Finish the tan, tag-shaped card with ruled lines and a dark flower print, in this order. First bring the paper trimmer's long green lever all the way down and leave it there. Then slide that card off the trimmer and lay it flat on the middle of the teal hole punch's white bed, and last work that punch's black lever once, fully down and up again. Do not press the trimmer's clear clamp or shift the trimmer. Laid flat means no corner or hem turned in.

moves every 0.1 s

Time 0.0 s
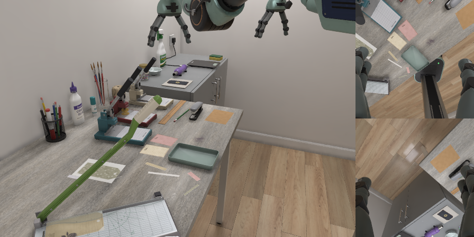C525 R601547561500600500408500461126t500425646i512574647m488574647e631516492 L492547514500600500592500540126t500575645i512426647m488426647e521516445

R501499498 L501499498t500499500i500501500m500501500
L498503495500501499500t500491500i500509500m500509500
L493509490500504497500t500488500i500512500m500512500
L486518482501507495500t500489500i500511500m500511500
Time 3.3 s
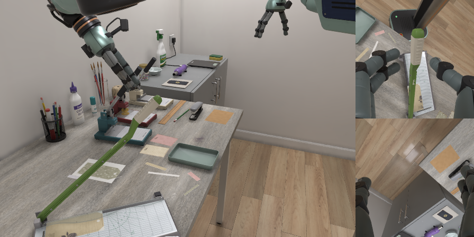C525 R601547561500600500408500461126t500425646i512574647m488574647e631515492 L470554414558580486511475404043t500531645i512471646m488471646e476497354

hold
hold
L503499498t500499500i500501500m500501500
L507503496t500497500i500502500m500502500
L512508494500501500500t500489497i500508498m500508498
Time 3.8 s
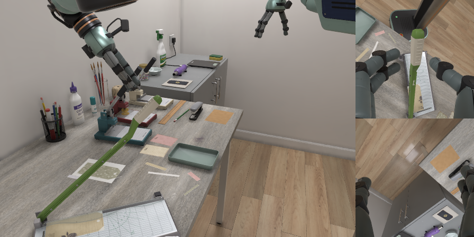C525 R601547561500600500408500461126t500425646i512574647m488574647e631515492 L471555414558580486511475404042t500530645i512471646m488471646e475495353

L515513494t500496500i500503500m500503500
L517515494t500489497i500509498m500509498
L517517493t500504501i500498501m500498501
L516516494t500505501i500497501m500497501
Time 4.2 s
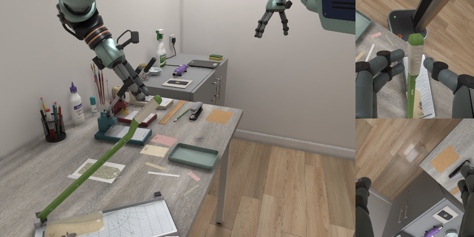C525 R601547561500600500408500461126t500425646i512574647m488574647e631515492 L477562412558580485510475404026t500521644i512478645m488478645e475489352

L514514495t500507502
L511512496
L507506497
L504501498
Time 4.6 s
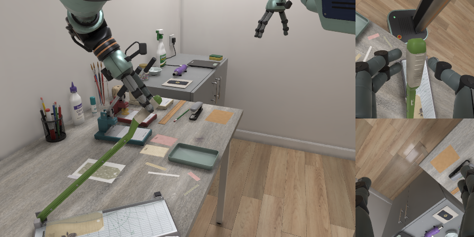C525 R601547561500600500408500461126t500425646i512574647m488574647e631515492 L481568411558580485510475404038t500528645i512473647m488473647e476492351

hold
hold
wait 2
L502497498
hold
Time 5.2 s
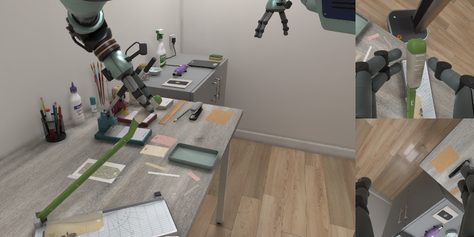C525 R601547561500600500408500461126t500425646i512574647m488574647e631515492 L481568411558580485510475404038t500528645i512473647m488473647e475491351

hold
hold
Lt500495500i500505500m500505500
hold
Lt500495500i500505500m500505500
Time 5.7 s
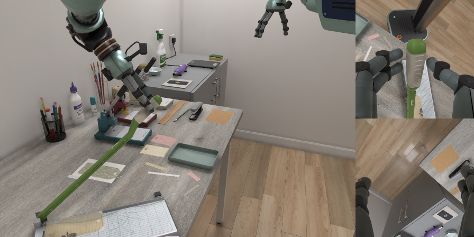C525 R601547561500600500408500461126t500425646i512574647m488574647e631515492 L481567411558580485510475404032t500525645i512476647m488476647e475491351

Lt500495500i500505500m500505500
Lt500495500i500505500m500505500
Lt500495500i500505500m500505500
Lt500501500i500505500m500505500
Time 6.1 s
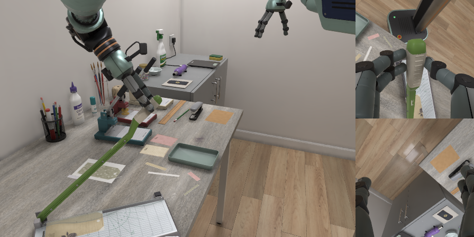C525 R601547561500600500408500461126t500425646i512574647m488574647e631515492 L481567411558580485510475404022t500520646i512481647m488482647e475491351

Lt500499500i500501500m500501500
Lt500495499i500503499m500503499
Lt500490497i500506498m500505498
Lt500488496i500508497m500507497
hold
Lt500489496i500509497m500508498
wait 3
L504501498500500501500
